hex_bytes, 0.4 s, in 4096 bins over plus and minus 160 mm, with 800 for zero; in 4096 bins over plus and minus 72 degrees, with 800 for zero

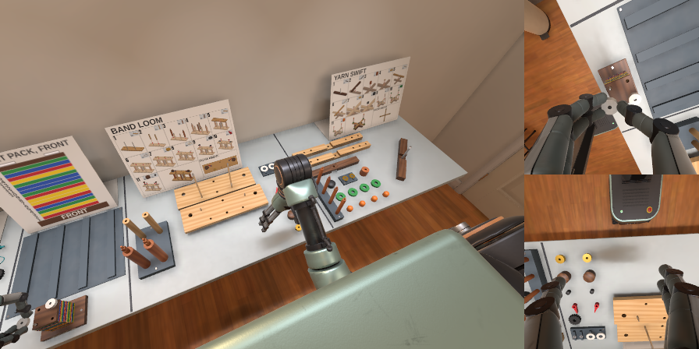R 71 652 324, 0 100 0, -92 0 -38, 126, tips 0 -75 146, 12 74 147, -12 74 147. L -573 645 46, 0 100 0, 6 0 100, 13, tips 0 15 144, 12 -14 146, -12 -15 146. Base. Camera 787, 0 80 60, 100 0 0

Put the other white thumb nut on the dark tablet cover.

8008008008008008000008008008008008008008008008008027FE8168018027D8FFF800800800800800800800800800800800800
